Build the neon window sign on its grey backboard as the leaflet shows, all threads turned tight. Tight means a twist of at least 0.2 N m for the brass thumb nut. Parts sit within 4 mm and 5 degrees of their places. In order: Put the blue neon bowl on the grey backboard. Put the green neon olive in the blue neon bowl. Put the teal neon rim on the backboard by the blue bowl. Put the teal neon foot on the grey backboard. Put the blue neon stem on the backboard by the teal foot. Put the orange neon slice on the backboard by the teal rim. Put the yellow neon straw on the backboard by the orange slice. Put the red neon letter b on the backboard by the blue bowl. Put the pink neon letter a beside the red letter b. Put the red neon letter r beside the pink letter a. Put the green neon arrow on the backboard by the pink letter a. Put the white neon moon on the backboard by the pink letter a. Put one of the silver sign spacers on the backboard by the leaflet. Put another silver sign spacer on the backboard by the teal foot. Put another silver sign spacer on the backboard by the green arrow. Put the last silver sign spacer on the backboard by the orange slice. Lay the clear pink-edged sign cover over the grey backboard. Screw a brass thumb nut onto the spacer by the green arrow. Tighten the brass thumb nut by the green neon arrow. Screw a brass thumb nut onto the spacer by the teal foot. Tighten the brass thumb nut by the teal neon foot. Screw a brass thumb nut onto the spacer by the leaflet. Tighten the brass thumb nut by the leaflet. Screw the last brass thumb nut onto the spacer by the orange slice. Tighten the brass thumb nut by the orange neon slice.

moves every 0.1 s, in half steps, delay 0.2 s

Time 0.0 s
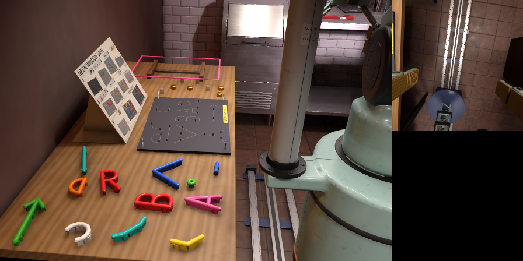C528 R624597570500600500600500491176e611420498

hold
R500496500
R500482500e500482500
R500464500e500464500
R500450500e500452497
R500450500e500454494
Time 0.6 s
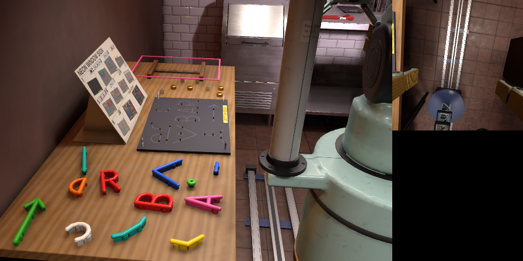C528 R624593570500600500600500491176e611416497

R500454500e500458497
R500458500e500458500
R500462500e500460503
R500472500e502466510
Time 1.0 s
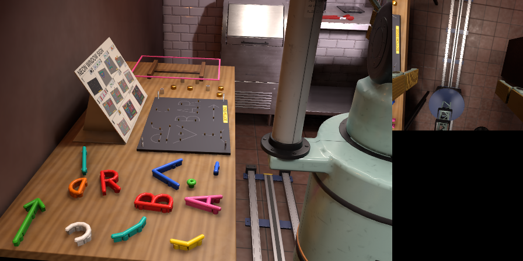C528 R624583570500600500600500491176e611406496

hold
hold
hold
hold
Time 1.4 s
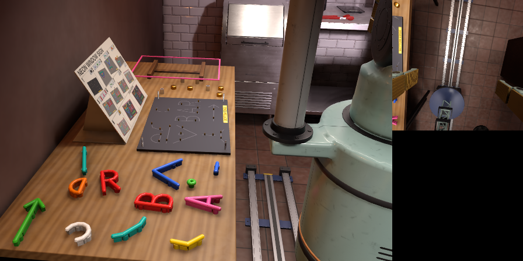C528 R624579570500600500600500491176e611402498

hold
R500500500 B499500501
B496500508
B490500519
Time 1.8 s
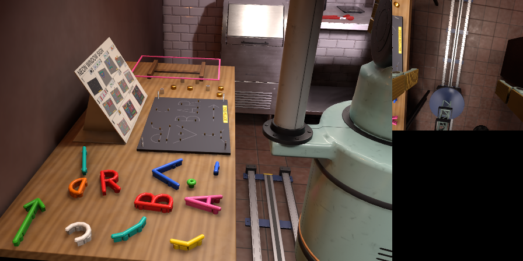C528 R624579570500600500600500491176e611402497

B483500532
B477501544
B472502554
B467502563
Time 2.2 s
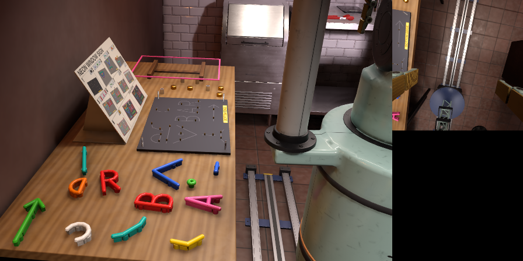C528 R609579566500600500600500500176e602402492

B463504569
B460508575
B458510578
B458512580
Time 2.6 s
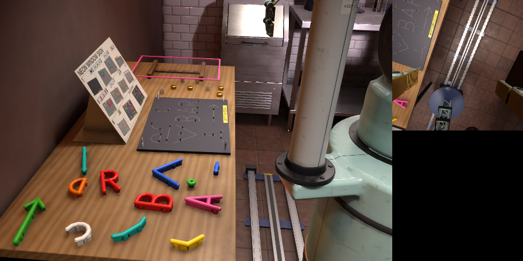C528 R573579550500600500598500520176e581402477

B460515578
B463516575
B466517571
B471517564
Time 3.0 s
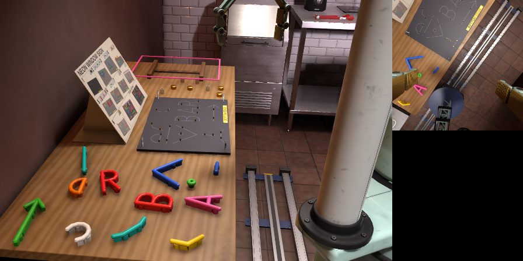C528 R532579523501600500591499541176e557402453

B475516556
B481513545
B486511534
B492507522
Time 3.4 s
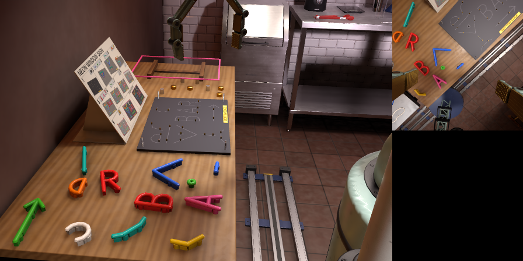C528 R507579500502600501583498555176e543402437

B496503510
hold
hold
hold
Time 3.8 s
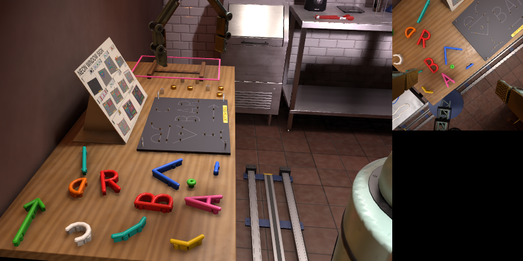C528 R499579491501600501580499560176e537402428

hold
R496514499500498500493
R490534496500498500472
R481564497500496500500
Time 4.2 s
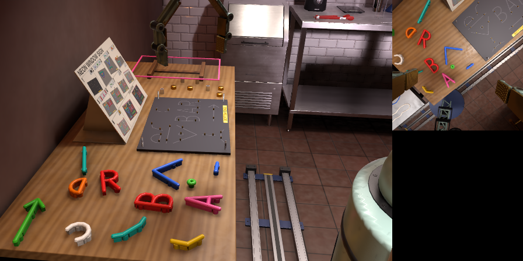C528 R499579491500600500580500560176e538402429

R476586495500494500462
R470604495500492500500
R467612492502492501463
R467614492503490503500
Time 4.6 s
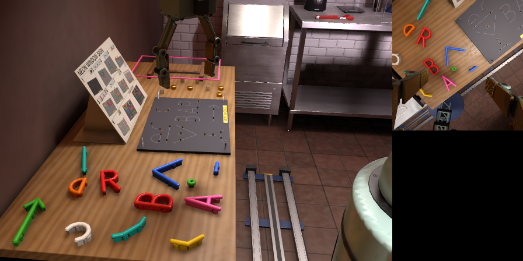C528 R494597490501600499578500563124e528412439

R467612492503490503463
R467614492502492501500
R467614492502492501461
R467614492503492503500
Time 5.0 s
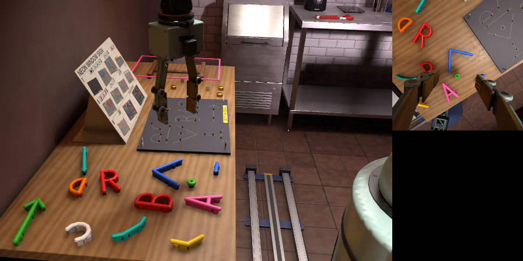C528 R487622489501600499573500568077e514429450

R466614494503492503468
R468610494502492504500
R473604495502492504488
R481580497
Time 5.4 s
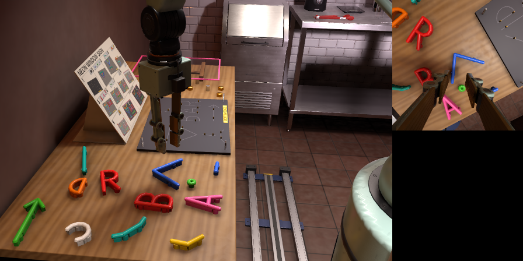C528 R481643487502600499570499572035e504444458

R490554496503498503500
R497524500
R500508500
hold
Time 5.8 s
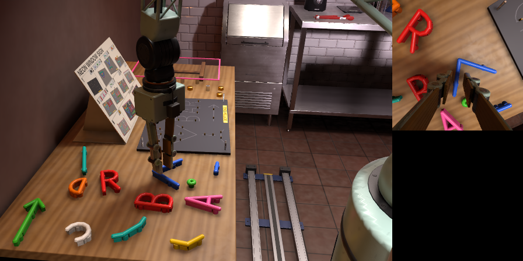C528 R478658487501600499567500574029e496459463

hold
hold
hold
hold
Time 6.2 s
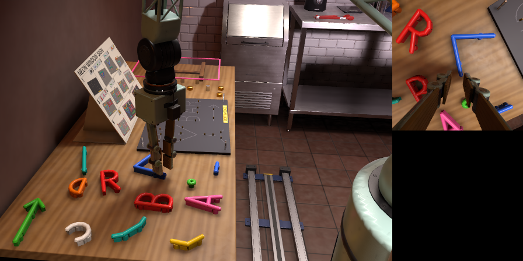C528 R478659487500600500568500574029e496460464

R500484500
R497468503500504500500
R487458512500524500500
R477464523500544500500
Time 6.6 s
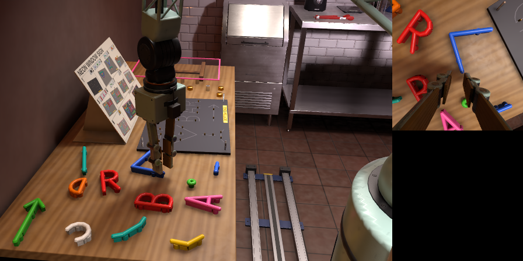C528 R478655487500600500568500573029e497457463

R467476535500562500500
R462490541500574500500
R459502541499578502500
R459502541500578500500
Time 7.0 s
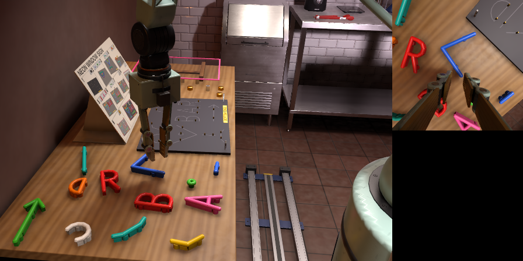C528 R473650492500600500589500545029e498454461

R460498542502578501500
R460502542502578501500
R464516538502570501500
R468528533503560503500
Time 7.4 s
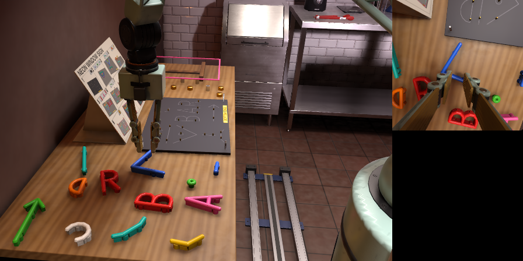C528 R464650501501600499599499488029e496458462

R480538520503538503500
R493540508503516503500
R499526502
hold
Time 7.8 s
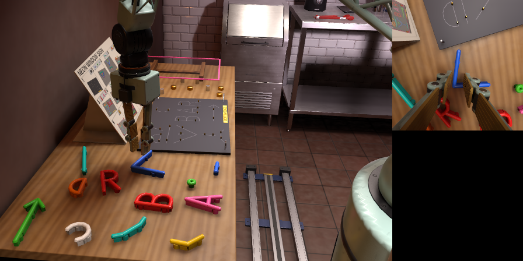C528 R459656507501600499588499452029e493466465

hold
hold
R497508500500498500500
R496518502500496500500
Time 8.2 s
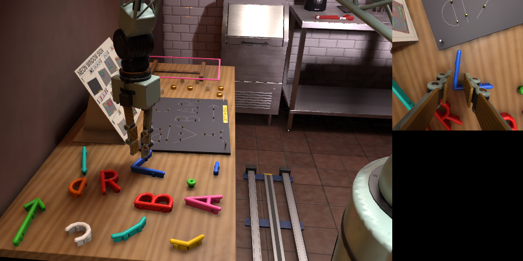C528 R459658507500600500588500452029e492468466

R496528502
R497532503500498500500
R499532502
R500528500
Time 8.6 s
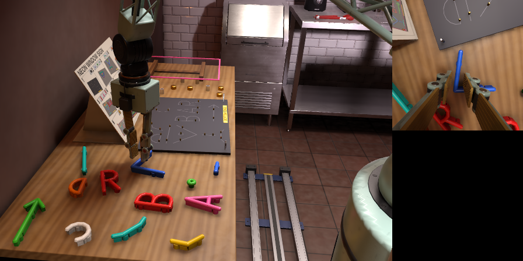C528 R458663508500600500589500454029e490473467

R500514500
hold
hold
R500500500500500500470
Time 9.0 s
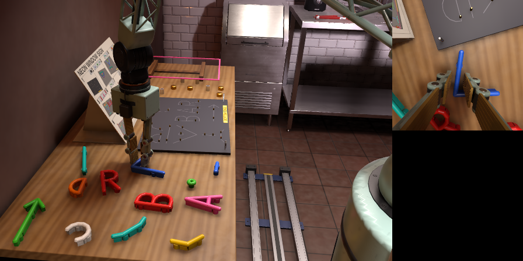C528 R458667508500600500589500454029e490476468

hold
hold
hold
hold
hold
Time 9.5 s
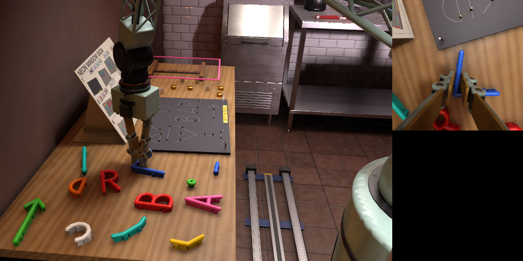C528 R458667508500600500589500454011e490476468

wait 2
R500486500
R500468500
R500442500
R502426501500496500500
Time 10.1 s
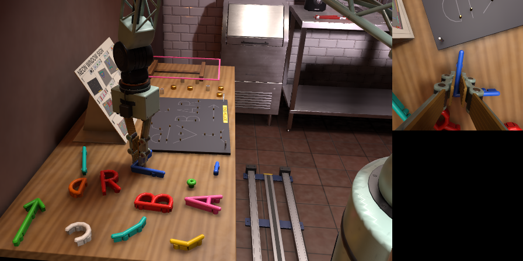C528 R458665508500600500589500454010e490473468

R512430511498476499500
R521446524498456499500
R531472535497440497500
R537492537498430499500
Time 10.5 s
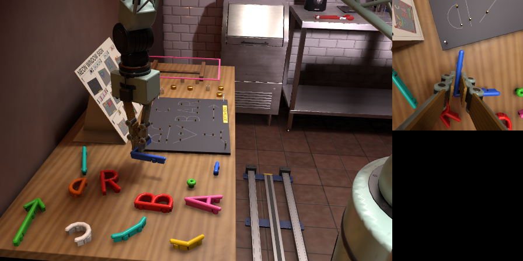C528 R459653508499600502592501461010e494464465

R535500539500426500500
R537502540500426500500
R537500537501428498500
R538500539501428498500
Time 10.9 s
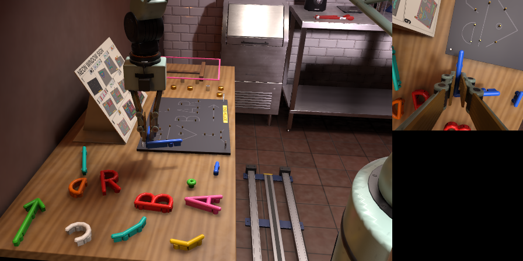C528 R466649516499600500600501509010e501462469

R537500537501428498500
R535500539501428498500
R535500539503426500500
R537498537503426500500
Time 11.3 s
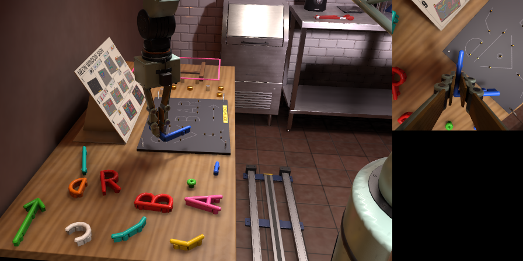C528 R474649524500600499580501559010e507463474

R538498539501426498500
R537500540501428498500
R537500540501428498500
R537500537500426500500
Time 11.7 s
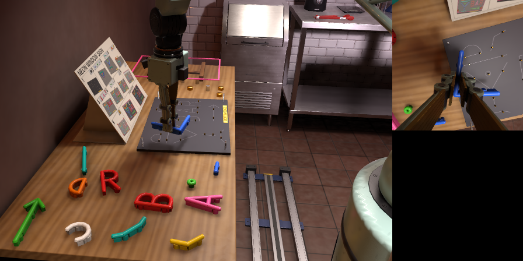C528 R481649532500600500537500593010e513464478

R535500539500426500500
R537500540503428500500
R535506536503432500500
R531526532503440500500
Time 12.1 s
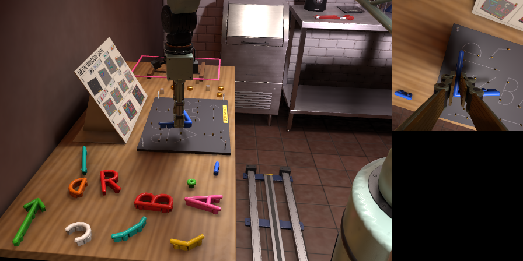C528 R489649541500600499483501599010e519466483

R523544523501454498500
R511548512501476498500
R503536505
R500522500
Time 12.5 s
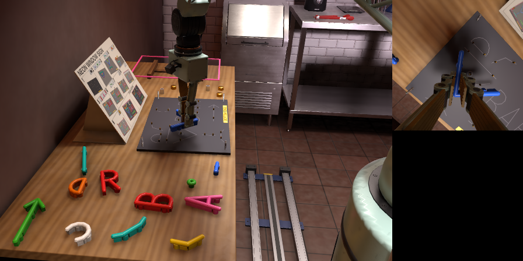C528 R496655547500600499440501580010e523474488

R500512497
hold
R500502500
hold
